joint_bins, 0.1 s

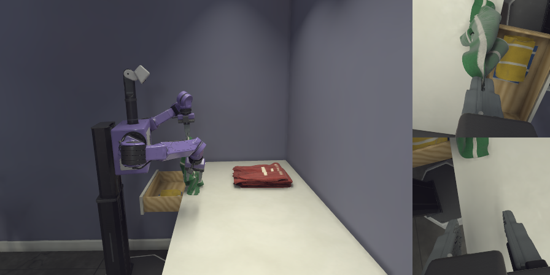R joints 150 81 27 131 -41 -79 -19, 365 -222 961, -6 45 -89, 98 -13 -13, 52. L joints 113 29 102 112 -18 -128 36, 355 37 1141, 4 0 -100, -99 15 -4, 2. Torso joints 735. Base. Camera 283 -1547 1456, 11 97 -21, 99 -12 -3

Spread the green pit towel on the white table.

127 129 129 127 130 127 123 140 129 128 128 127 129 128 128 3 128 128 128 128
